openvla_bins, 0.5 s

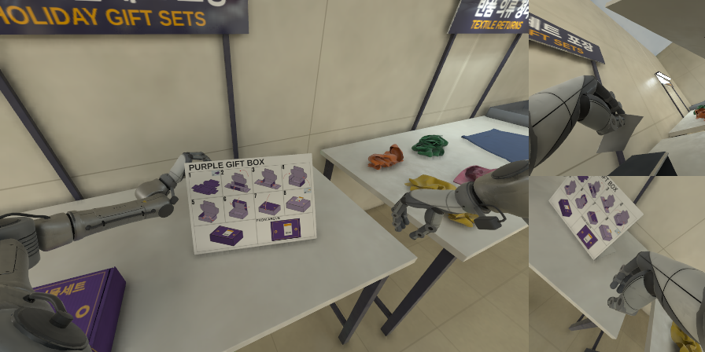R 366 138 532, 0 82 57, -54 -48 69, 16, tips 16 34 134, 25 66 135, 6 67 135, -11 67 132. L -220 -48 820, 70 -7 71, -14 96 23, 0, tips 17 -43 134, 24 -57 135, 7 -55 134, -11 -55 131. Base. Head 23 34. Camera 1404, 0 -82 -57

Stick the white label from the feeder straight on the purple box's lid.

128 128 128 128 128 128 41 128 128 128 128 128 128 128 128 128 128 128 128 111 125 115 127 133 119 0 128 128 128 128 128 128 128 128 128 128 128 128 128 128 128 128 128
